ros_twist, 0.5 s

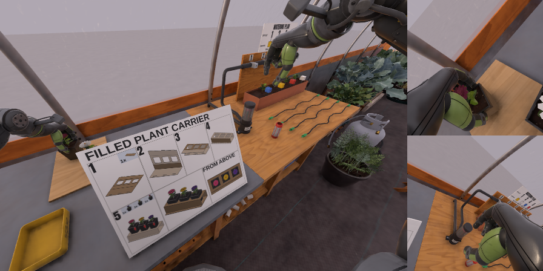R 479 -298 1157, 24 0 -97, 97 0 24, 25, tips 15 20 124, 15 75 125, 6 44 74, -10 40 66, -22 39 60. L 644 437 874, 0 0 -100, -100 -7 0, 50, tips 16 -16 124, 21 -81 125, 4 -81 125, -13 -80 122, -28 -80 109. Base. Camera 105 -18 1286, 75 -16 -64, -21 -98 0

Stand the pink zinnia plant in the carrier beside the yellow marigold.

right_twist: {linear: {x: 0.000, y: 0.001, z: 0.000}, angular: {x: 0.00, y: 0.00, z: 0.00}}
right_gripper: {position: 0.025}
right_thumb: {thumb_x: 0.000, thumb_y: 0.000, thumb_z: 0.000}
right_index: {index_x: 0.000, index_y: 0.000, index_z: 0.000}
right_middle: {middle_x: 0.000, middle_y: 0.000, middle_z: 0.000}
right_ring: {ring_x: 0.000, ring_y: 0.000, ring_z: 0.000}
right_little: {little_x: 0.000, little_y: 0.000, little_z: 0.000}
left_twist: {linear: {x: -0.003, y: 0.000, z: 0.148}, angular: {x: 0.00, y: 0.00, z: 0.00}}
left_gripper: {position: 0.035}
left_thumb: {thumb_x: -0.005, thumb_y: 0.010, thumb_z: 0.007}
left_index: {index_x: 0.000, index_y: -0.001, index_z: 0.001}
left_middle: {middle_x: 0.001, middle_y: 0.004, middle_z: 0.000}
left_ring: {ring_x: 0.000, ring_y: 0.000, ring_z: 0.000}
left_little: {little_x: -0.002, little_y: 0.007, little_z: 0.000}
cmd_vel: {linear: {x: 0.000, y: 0.000}, angular: {z: 0.000}}
